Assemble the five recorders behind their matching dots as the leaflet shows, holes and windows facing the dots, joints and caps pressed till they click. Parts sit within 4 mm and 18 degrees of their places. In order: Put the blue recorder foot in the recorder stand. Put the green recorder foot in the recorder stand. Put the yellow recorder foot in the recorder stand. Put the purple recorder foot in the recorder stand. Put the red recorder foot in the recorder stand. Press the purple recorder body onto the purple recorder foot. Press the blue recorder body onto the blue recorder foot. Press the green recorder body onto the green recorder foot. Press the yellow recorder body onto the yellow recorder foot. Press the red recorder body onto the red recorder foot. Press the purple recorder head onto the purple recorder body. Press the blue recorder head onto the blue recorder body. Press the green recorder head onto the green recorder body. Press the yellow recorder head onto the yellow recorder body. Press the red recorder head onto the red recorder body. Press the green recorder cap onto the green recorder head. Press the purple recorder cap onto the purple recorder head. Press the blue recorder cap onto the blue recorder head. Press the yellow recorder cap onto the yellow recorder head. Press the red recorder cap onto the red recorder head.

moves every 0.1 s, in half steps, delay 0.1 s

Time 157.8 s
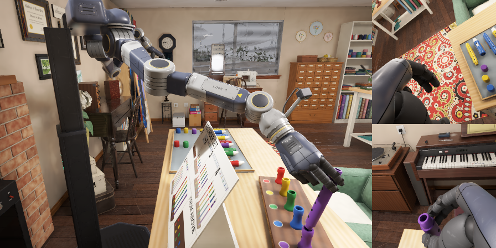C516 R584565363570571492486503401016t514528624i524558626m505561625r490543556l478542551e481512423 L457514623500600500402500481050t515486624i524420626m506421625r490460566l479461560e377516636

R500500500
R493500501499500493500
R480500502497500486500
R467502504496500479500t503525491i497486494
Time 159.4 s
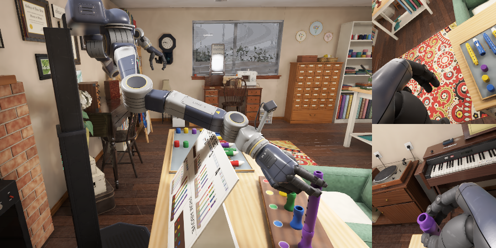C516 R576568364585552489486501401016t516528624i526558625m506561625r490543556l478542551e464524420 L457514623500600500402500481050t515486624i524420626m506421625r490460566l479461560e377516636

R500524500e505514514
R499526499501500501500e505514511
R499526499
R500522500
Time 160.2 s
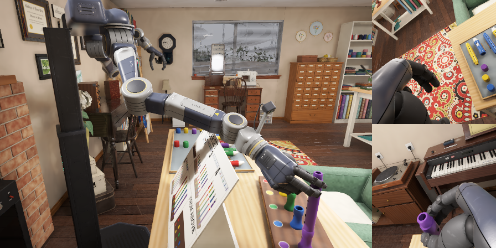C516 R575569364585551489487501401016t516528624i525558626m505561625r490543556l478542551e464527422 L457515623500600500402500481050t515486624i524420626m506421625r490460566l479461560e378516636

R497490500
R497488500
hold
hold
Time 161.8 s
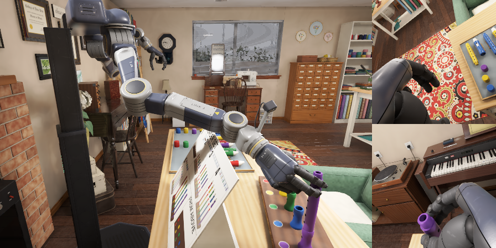C516 R575568364585552489487501401020t515526625i525560626m505563625r490543556l478542551e464527421 L457514623500600500402500481050t515486624i524420626m506421625r490460566l479461560e377516636

R480476502t500488499i499517499m500514500r500500503l500500503
R467462509t500488500i499517500m501515501r500499504l500499504
R474462533506502503500t500492500m501511500r500497504l501498506e466498485
R492474563511502509500t500497500r500498504e489494491
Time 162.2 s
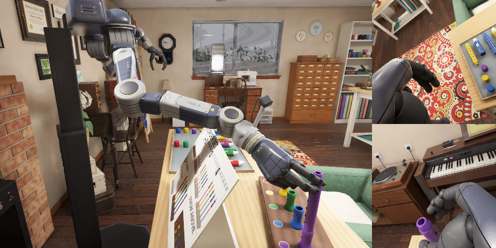C516 R572564365585552489486501401046t515515624i524576625m505576625r490542559l478541554e458527420 L457514623500600500402500481050t515486624i524420626m506421625r490460566l479461560e377516636

R516488592517502514500r500498504l500500502e517492500
R532498611522502517500r500500502l500500502e542488507
R536498621525500520500r500500502e552484511
R530496621528496523500r500500502e555482514
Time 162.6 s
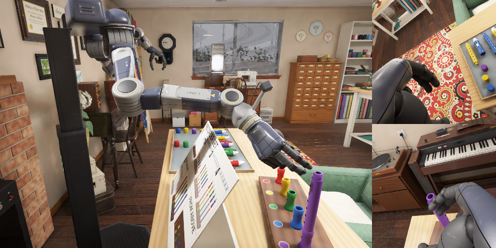C516 R574561384579560494484512402053t515512624i524581626m506581625r490540564l478540558e460526419 L457514623500600500402500481050t515486624i524420626m506421625r490460566l479461560e378516636

R522490621528494523500r500500502l501499501e556480515
R515486619526492525500e556478518
R510484618528488526500e555476520
R507484618529486525500e553476521
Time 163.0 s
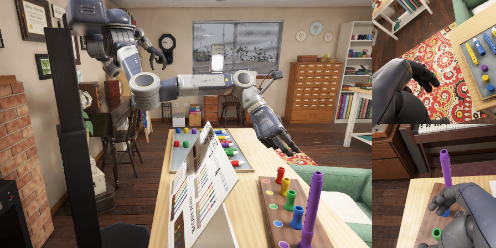C516 R579560410568573510483529406053t515512624i524581626m506581625r490540566l479539560e471522422 L457514623500600500402500481050t515486624i524420626m506421625r490460566l479461560e377516636

R505480618528484523500e552478525
R502480617526480525500e549480528
R499478615526478525500e547478529
R495478613526476522500e547480532
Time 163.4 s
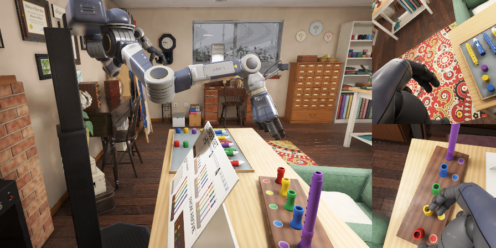C516 R580557437551579534487545412053t515512624i524581626m506581625r490540566l479539560e482517427 L457514623500600500402500481050t515486624i524420626m506421625r490460566l479461560e377516636

R493476612526472522500e542482535
R492476610524468522500e543480539
R491478609522466520500e543480542
R489478607522466520500e541480546
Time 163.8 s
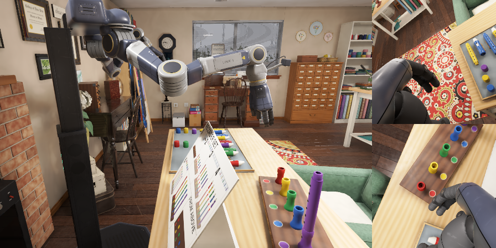C516 R579552463528577557496560420053t515512624i524581626m506581625r490540566l479539560e491513434 L457514623500600500402500481050t515486624i524420626m506421625r490460566l479461560e377516636

R488480606521464519500e541478552
R488480606519462517500
R486482607518464516500
R484484607514468514500
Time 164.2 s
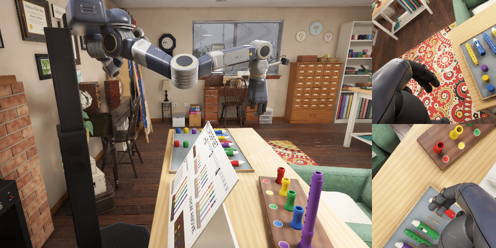C516 R576548487499569572507572431053t515512624i524581626m506581625r490540566l479539560e501509445 L457514623500600500402500481050t515486624i524420626m506421625r490460566l479461560e377516636

R485490603507480507500
R488494592
R493504568
R498510544e509494527
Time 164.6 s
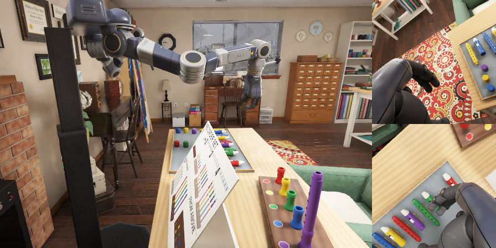C516 R573545510483564575512577437053t515512624i524581626m506581625r490540566l479539560e506506458 L457515623500600500402500481050t515486624i524420626m506421625r490460566l479461560e377516636

R500508520
hold
hold
hold
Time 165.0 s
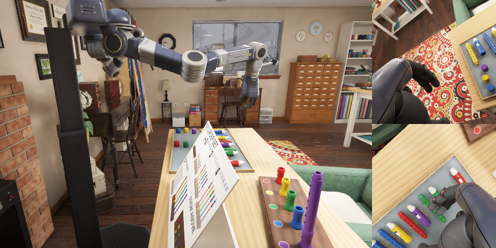C516 R573547517483564575512577437053t515512624i524581626m506581625r490540566l479539560e507506462 L457514623500600500402500481050t515486624i524420626m506421625r490460566l479461560e377516636

hold
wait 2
R497500497
hold
hold
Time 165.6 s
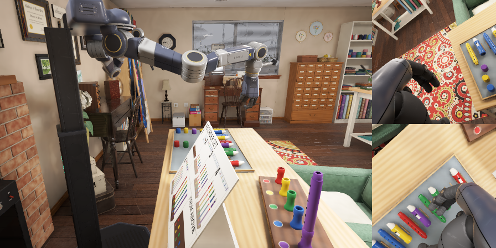C516 R573547516483564575512577437053t515512624i524581626m506581625r490540566l479539560e507506461 L457514623500600500402500481050t515486624i524420626m506421625r490460566l479461560e377516636

R496498498
hold
B500500495
B500500482
B500499465
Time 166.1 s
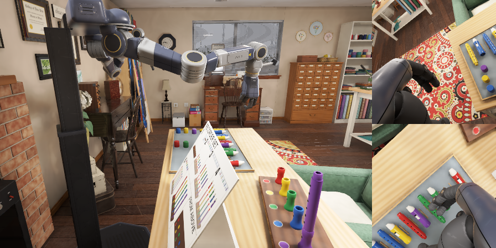C516 R573547514484564575512577437053t515512624i524581626m506581625r490540566l479539560e507506461 L458515622500600500402500483050t515486624i524420626m506421625r490460566l479461560e378516636

B500498450
B500498442
B500499442
B500499449
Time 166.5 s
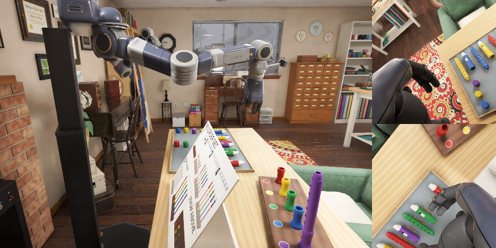C516 R571547486496564577502577436053t515512624i524581626m506581625r490540566l479539560e499506445 L475514610500600500400500498050t515486624i524420626m506421625r490460566l479461560e395516637

B500499462
B500499480
R496498504500500500500
hold
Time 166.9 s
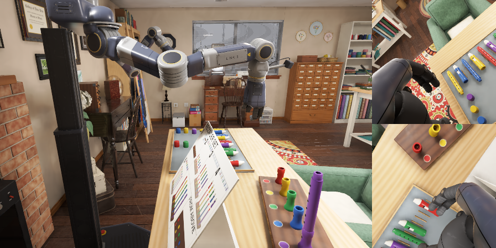C516 R568547468504563577496577437053t515512624i524581626m506581625r490540566l479539560e490506432 L484514601500600500400500508050t515486624i524420626m506421625r490460566l479461560e410516635

R497498503
hold
hold
hold
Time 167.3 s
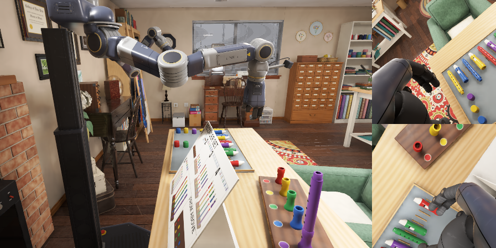C516 R568547469503564577496577437053t515512624i524581626m506581625r490540566l479539560e490506433 L484515602500600500400500507050t515486624i524420626m506421625r490460566l479461560e410516635

R497504500 L497504500
R497514500e503514503 L497516500e503516500
R497530500e503532503 L497530500e504532502
R497542500e501544504 L497542500e503542500
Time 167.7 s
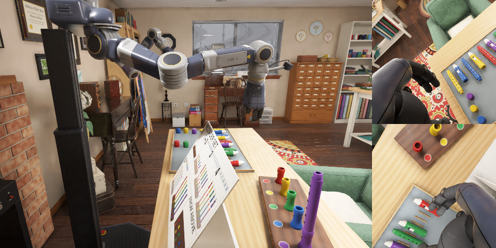C516 R568550469503564577496577437053t515512624i524581626m506581625r490540566l479539560e490508433 L484517602500600500400500507050t515486624i524420626m506421625r490460566l479461560e410518635

R497550500e501546504 L499550499e499550496
R497550500e501544504 L499550499e499548496
R497544500e501540504 L497544500e499544499
R497536500e503536503 L497538500e503538500
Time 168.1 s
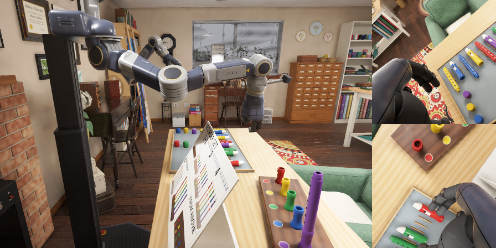C516 R568561469503564577495577437053t515512624i524581626m506581625r490540566l479539560e490518433 L484528602500600500400500507050t515486624i524420626m506421625r490460566l479461560e409528635

R497536500e503538503 L497538500e503540500
R497538500e503540503 L497538500e503540500
R497536500e503538503 L497536500e504538502
R497526500e504534502 L497526500e507530504
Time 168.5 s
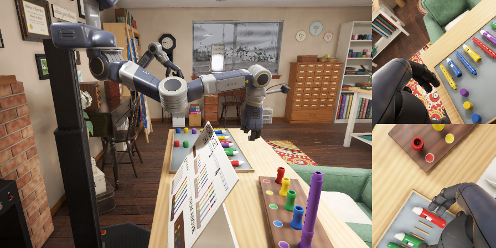C516 R568570469503564577496577437053t515512624i524581626m506581625r490540566l479539560e490527433 L484537602500600500400500507050t515486624i524420626m506421625r490460566l479461560e409538635

L497512500
R497500500
hold
L496500498
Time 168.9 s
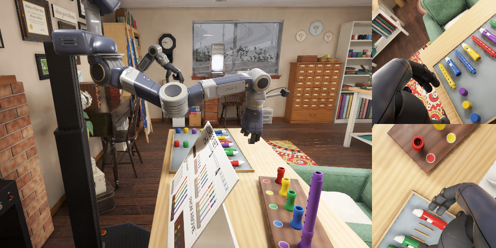C516 R568572469503564577496577437053t515512624i524581626m506581625r490540566l479539560e491531433 L484539602500600500400500507050t515486624i524420626m506421625r490460566l479461560e410541635

hold
L500502497t500497500i500504500m500504500
R496500501 L511514495501504499500t500490500i500511500m500505500
L523530489503510500500i500506500m500505500
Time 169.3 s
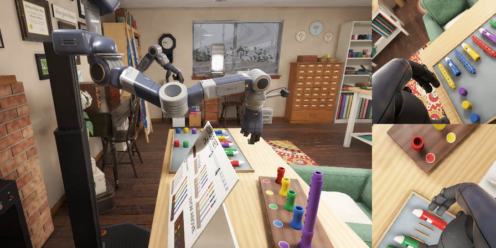C516 R568572469503564577496577437053t515512624i524581626m506581625r490540566l479539560e491531433 L484540602500600500400500508046t515484624i524423626m506423625r490460566l479461560e410541635

R496500501 L534542484507522499500t500496500i500506499m500505500
L543550481510534496500t500497500m500505500
L547558477511542495500t500497499i499505499m500502499r500500499l500500499
L551562476511546492500t500499500i500501500m500502500
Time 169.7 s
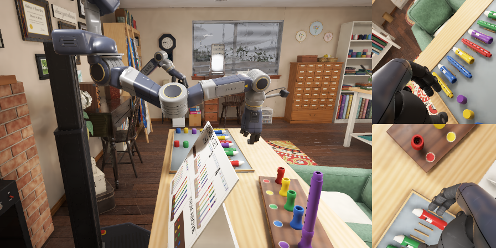C516 R568572469503564577496577437053t515512624i524581626m506581625r490540566l479539560e490532433 L493550598502600506404501527031t515476624i524431625m506430625r490460566l479461560e413546632

L551562476512548489500t500496499i500501500m500503499
L550564477512548489500t501488497i499505499m500507498r500500497l500499498e516518485
L550564477512548489500t500499500i499500500m500501500r500500501l500500501e517514486
L551564478509548489500t499505502i500498501m500498502r500500501e522514482
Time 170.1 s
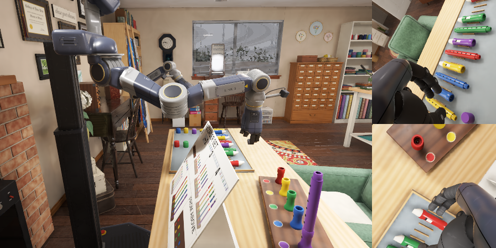C516 R568572469503564577496577437053t515512624i524581626m506581625r490540566l479539560e490532432 L505564593512599512420502560018t516468622i523435624m506435624r490460564l479461558e416551628

L551566478507548487500t499507502i501496501m500496501e526514481
L549566478506548486500
L547566480505548485500
L546566481505548485500
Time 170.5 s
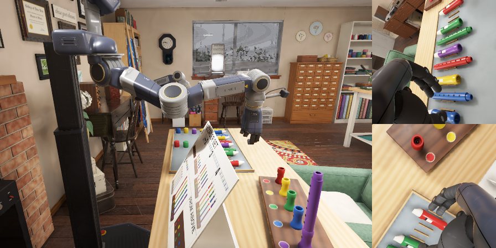C516 R568572469503564577495577437053t515512624i524581626m506581625r490540566l479539560e490532432 L517579588525596510448504585029t515475624i524431625m506431625r490460566l479461560e422554624

L544568483505548485500
L543568484502548484500
L537566487500544486500
L527560491500538486500
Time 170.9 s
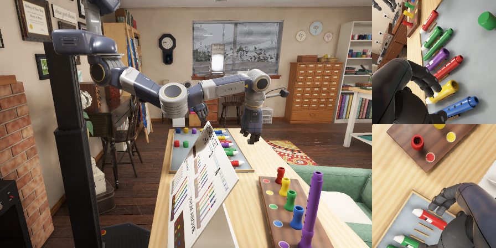C516 R568572469503564577496577437053t515512624i524581626m506581625r490540566l479539560e490532432 L528594584537593501482507598029t515475624i524431625m506431625r490460566l479461560e430556618

L514550495500526489500
L506540497500512494500
L500524500
hold
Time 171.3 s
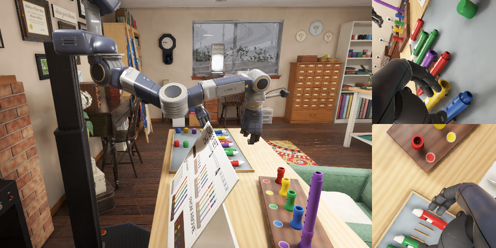C516 R568572469503564577496577437053t515512624i524581626m506581625r490540566l479539560e490532432 L532605582542590494498507600029t515475624i524431625m506431625r490460566l479461560e437557613

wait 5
L499498501
hold
hold
L496514501500502500500
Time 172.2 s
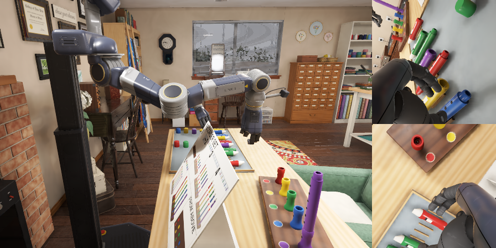C516 R568572469503564577496577437053t515512624i524581626m506581625r490540566l479539560e490532432 L532605582542590494498507600029t515475624i524431625m506431625r490460566l479461560e437557613

L494530500e506500494
L496536498
L497534500
L497528500
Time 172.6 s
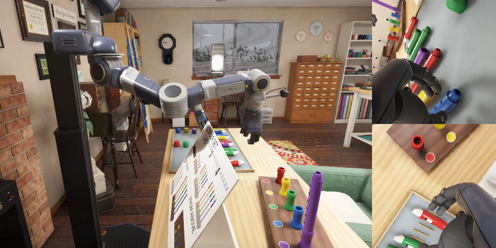C516 R568572469503564577496577437053t515512624i524581626m506581625r490540566l479539560e490532432 L532612582542590494499507600029t515475624i524431625m506431625r490460566l479461560e437557612

L497518500
L497508500
hold
hold
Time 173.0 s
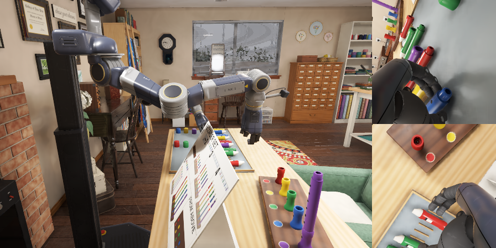C516 R568572469503564577496577437053t515512624i524581626m506581625r490540566l479539560e490532432 L532615582542590494499507600029t515475624i524431625m506431625r490460566l479461560e438558610

Lt500496500i500504500m500503500
L497500500t500495500i500505500m500504500
Lt500495500i500505500m500504500
L497500500t500496500i500505500m500504500
Lt500501500i500501500m500504501
